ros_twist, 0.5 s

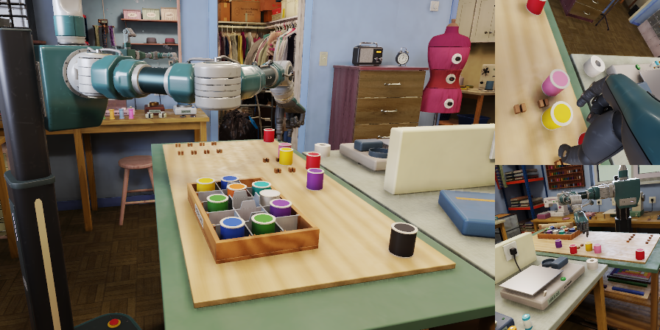R 580 -315 116, -2 1 -100, 95 33 -1, 40, tips 15 9 124, 15 84 125, 6 44 74, -10 40 66, -21 39 60. Base. Camera -282 -1132 369, 63 72 -29, 76 -65 1

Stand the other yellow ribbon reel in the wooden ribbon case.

twist: {linear: {x: 0.038, y: 0.020, z: -0.023}, angular: {x: 0.00, y: 0.00, z: 0.02}}
gripper: {position: 0.040}
thumb: {thumb_x: 0.000, thumb_y: 0.000, thumb_z: 0.000}
index: {index_x: 0.000, index_y: 0.000, index_z: 0.000}
middle: {middle_x: 0.000, middle_y: 0.000, middle_z: 0.000}
ring: {ring_x: 0.000, ring_y: 0.000, ring_z: 0.000}
little: {little_x: 0.000, little_y: 0.000, little_z: 0.000}
cmd_vel: {linear: {x: 0.000, y: 0.000}, angular: {z: 0.000}}
